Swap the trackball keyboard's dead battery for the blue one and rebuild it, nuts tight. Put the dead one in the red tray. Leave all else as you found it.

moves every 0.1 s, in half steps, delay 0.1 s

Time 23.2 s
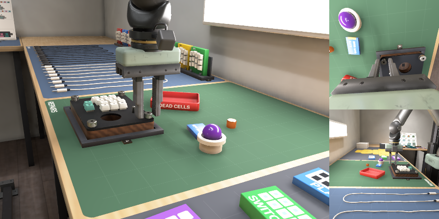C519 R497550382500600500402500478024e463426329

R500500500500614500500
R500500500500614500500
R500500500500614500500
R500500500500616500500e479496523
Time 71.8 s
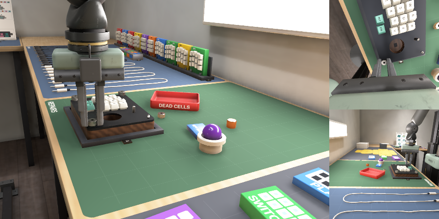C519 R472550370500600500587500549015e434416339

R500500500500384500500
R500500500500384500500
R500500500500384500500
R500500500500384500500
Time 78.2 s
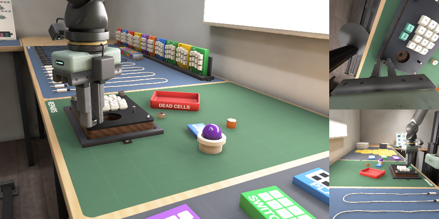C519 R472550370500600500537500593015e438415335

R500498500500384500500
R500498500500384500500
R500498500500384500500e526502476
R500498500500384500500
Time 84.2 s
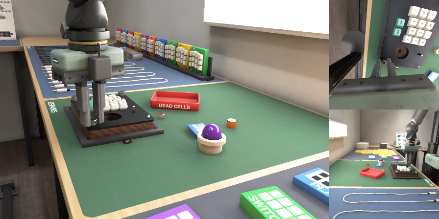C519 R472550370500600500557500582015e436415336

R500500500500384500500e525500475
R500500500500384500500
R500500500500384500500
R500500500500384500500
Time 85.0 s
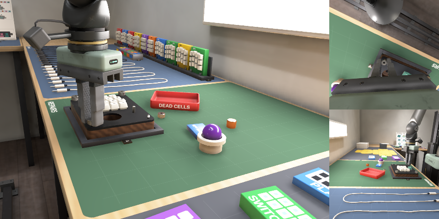C519 R472550370500600500407500536015e446416327

R500500500500384500500
R500500500500384500500
R500500500500386500500e529508475
R500500500500384500500
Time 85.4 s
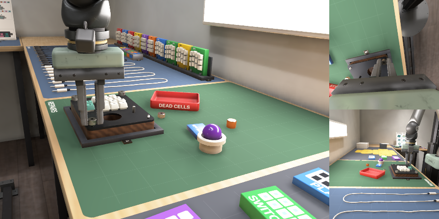C519 R472550370500600500413500450015e452417322

R502500499500384500500
R502500499499384498500
R502500499500384500500e534514470
R500500500500384500500
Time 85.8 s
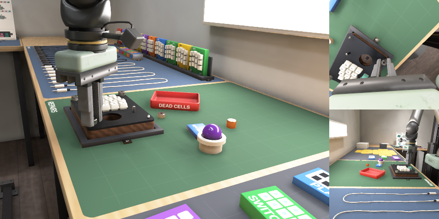C519 R472550370500600500486500401015e459420316

R501500502500384500500
R501500502500392500500e537522468
R503500501500436500500
R503498501500478500500
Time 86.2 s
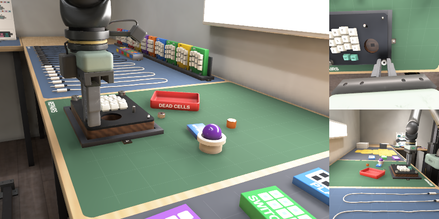C519 R472550370500600500562500422015e466424310

hold
R501500502
R500500500500500500500
hold
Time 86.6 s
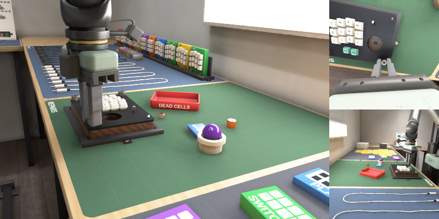C519 R472550370499600500566500425015e466424309

hold
hold
R500500500500552500510
R501500502500602500509
R501500502500616500500
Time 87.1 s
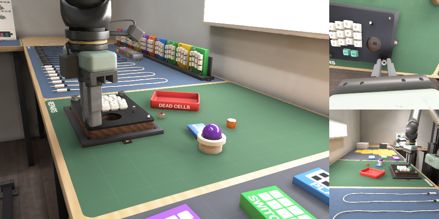C519 R472550370499600500543500410025e462422313

R502500499500618500500
R499500498500618500500e467484527
R499500498500616500500
R500500500500616500500
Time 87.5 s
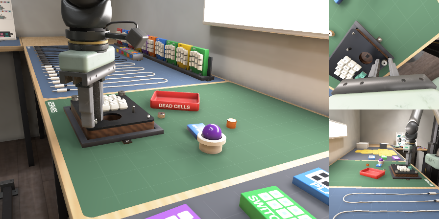C519 R472550370500600500456500410024e455418319

R498500501500616500500
R500498500500616500500
R500500500500614500500e478494519
R500500500498614501500
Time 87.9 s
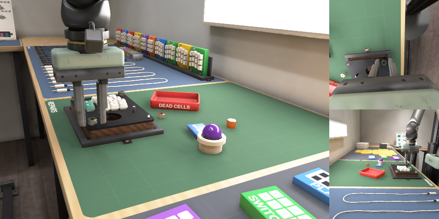C519 R472550370500600501402500479024e448416325

R500500500498616501500
R500500500500616500500
R499500498500616500500
R500500500500616500500
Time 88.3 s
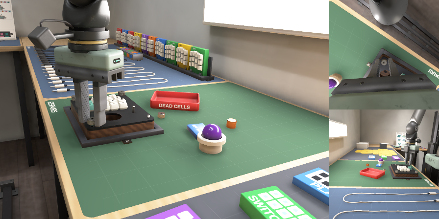C519 R472550370500600500423500563024e443415330

R500500500500616500500
R500500500500614500500e483498514
R500500500500616500500
R500500500500616500500
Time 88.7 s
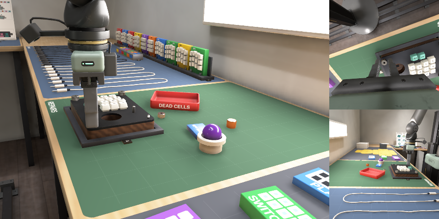C519 R472550370500600500501500600024e438415334

R500500500500614500500
R499500498500616500500
R500500500500616500500
R500500500500616500500e483502519
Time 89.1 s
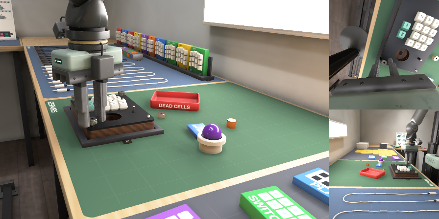C519 R472550370500600500579500561024e433415339

R500502500499616498500
R500502500499616498500
R498500501500606500500
R500500500500566500500
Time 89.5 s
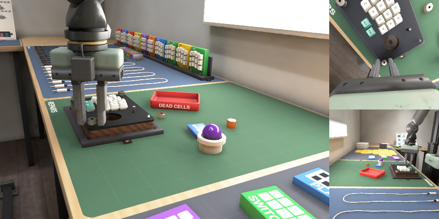C519 R472550370500600500597500477024e428416344

R500500500
R500500500500502500500
hold
R500500500500490500476
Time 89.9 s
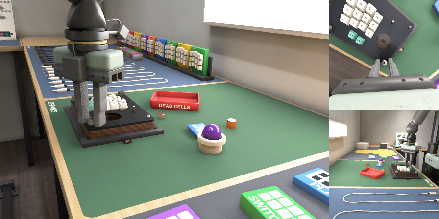C519 R472550370500600500591500459024e428417345

R500500500500450500500e514496483
R500500500500406500500
R500500500500386500500
R500500500500384500500
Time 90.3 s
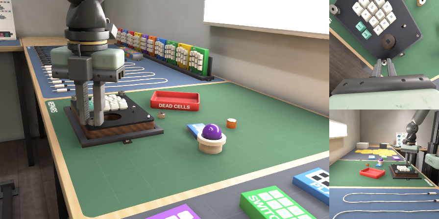C519 R472550370500600500600500507015e432416341

R500500500500384500500
R500500500500384500500
R500500500500384500500
R500500500500384500500e526498476
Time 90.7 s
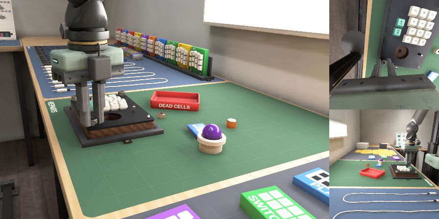C519 R473550370500600500557500582015e436415336

R500500500500384500500
R500500500500384500500
R499500498498384501500
R499500498500384500500
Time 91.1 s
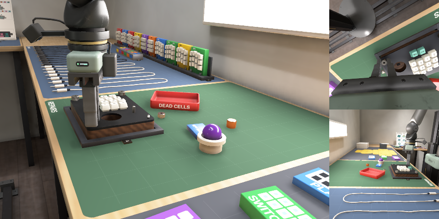C519 R473550370500600500471500596015e441415332

R499500498500386500500
R499500498498384501500e524504477
R500500500500384500500
R500500500500384500500
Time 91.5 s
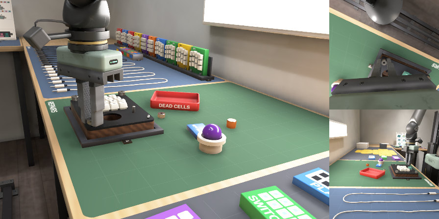C519 R472550370500600500407500536015e446416327

R500500500499384498500
R500500500499384498500e528506475
R500500500500386500500
R502500499500386500500
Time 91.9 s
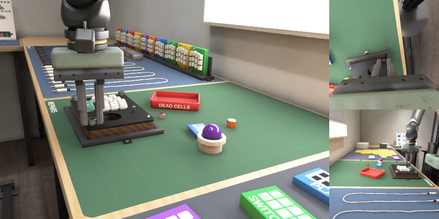C519 R472550370500600500414500450015e452417322

R500500500500384500500
R500500500500384500500
R503500501500386500500e534516470
R503500501500384500500
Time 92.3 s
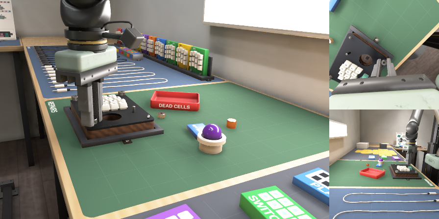C519 R472550370500600500485500401015e459420316

R501500502500384500500
R501498502502392499500
R501494502502434499500e521510477
R501492502
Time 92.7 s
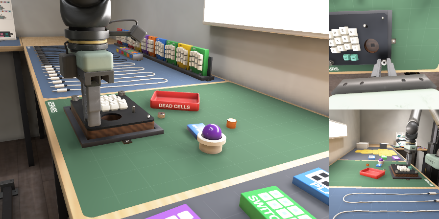C519 R472550370500600500562500422015e465424310

R500494500500498500500
hold
hold
hold
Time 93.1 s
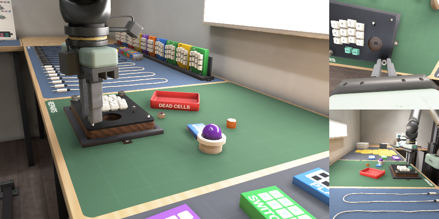C519 R472549370500600500565500424015e465423309

R500492500500532500500
R503484501500566500500
R512484509500576500500
R529490518500574500500
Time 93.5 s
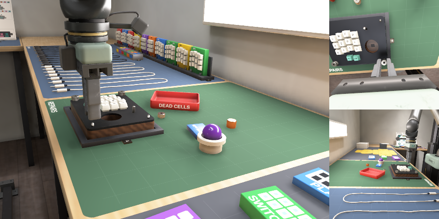C519 R474546371500600500531500405015e460420311

R552494531500574500500
R572498542500574500500
R584500552500574500500e537532534
R587500553500574500500
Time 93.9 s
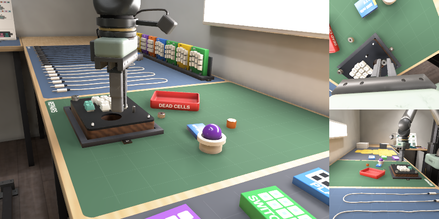C519 R488545380500600500474500404015e465424318

R586500551500574500500
R580504549501574497500
R562518537501574497500
R541532525500574500500
